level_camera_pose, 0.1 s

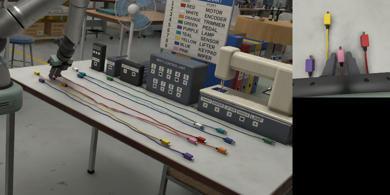R -381 541 1755, -38 86 33, 65 0 76, 22. Base. Camera 1364, 4 32 95, 99 -14 0
R405635689462586533565500576022 B500500500

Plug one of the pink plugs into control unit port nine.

R405636689462587533565500576022
